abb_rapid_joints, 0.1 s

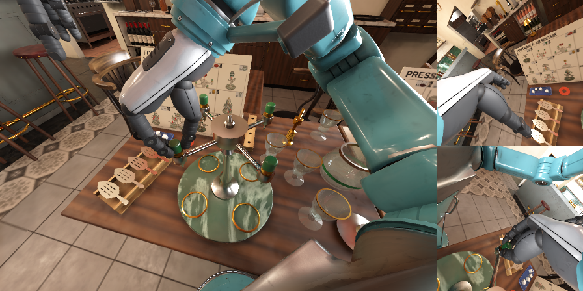R joints 114 35 -56 123 107 -82 16, 383 -44 262, 0 0 -100, 18 98 0, 9, tips 15 32 124, 24 57 126, 6 57 125. L joints 129 12 -59 84 71 -115 64, 549 48 372, 0 0 -100, -100 0 0, 96, tips 15 12 123, 21 -106 124, 4 -106 125. Torso joints 137. Base. Camera 219 -36 425, 60 -30 -74, -45 -89 0
T_ROB_R: MoveAbsJ [114.3,34.5,-56.2,123.4,107.3,-81.6,15.9], vmax, fine, tool0;
T_ROB_R: g_MoveTo 9.3;
T_ROB_R: Set_thumb [15.3,32.3,124.0];
T_ROB_R: Set_index [24.4,56.6,126.1];
T_ROB_R: Set_middle [5.6,56.6,124.9];
T_ROB_L: MoveAbsJ [129.2,12.4,-59.0,84.4,70.8,-115.0,63.7], vmax, fine, tool0;
T_ROB_L: g_MoveTo 96.0;
T_ROB_L: Set_thumb [15.2,12.0,123.1];
T_ROB_L: Set_index [21.2,-105.7,124.2];
T_ROB_L: Set_middle [4.1,-106.2,125.3];
Set_torso [136.8];
Set_base [0.0,0.0,0.0];

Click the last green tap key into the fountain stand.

T_ROB_R: MoveAbsJ [113.8,34.7,-56.5,123.9,106.8,-81.3,15.9], vmax, fine, tool0;
T_ROB_R: g_MoveTo 0.0;
T_ROB_R: Set_thumb [17.5,44.2,120.3];
T_ROB_R: Set_index [22.5,49.1,123.8];
T_ROB_R: Set_middle [6.0,52.9,123.1];
Set_base [0.0,0.2,0.0];
